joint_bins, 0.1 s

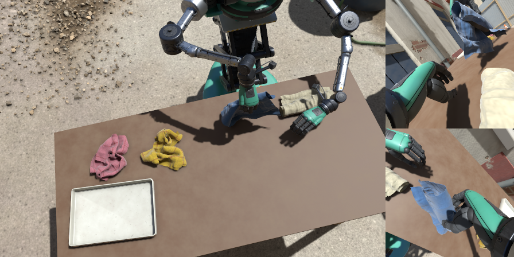R joints 102 47 -87 100 79 -84 52, 529 -153 972, -31 -1 -95, 95 3 -31, 34, tips 15 21 125, 21 72 126, 4 70 126, -12 58 120, -28 63 109. L joints 76 31 -89 56 -5 41 73, 648 38 850, 24 -62 -75, -28 69 -66, 24, tips 15 -27 124, 21 -67 125, 4 -66 126, -13 -67 122, -27 -69 109. Torso joints 226. Base. Camera 1146 -445 2154, -42 3 -91, 21 97 -7

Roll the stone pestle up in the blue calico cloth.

129 130 127 134 127 128 131 52 128 128 128 128 128 128 128 128 128 128 128 128 128 128 128 128 128 128 128 128 128 128 65 128 128 128 128 128 128 128 128 128 128 128 128 128 128 128 128 128 128 128
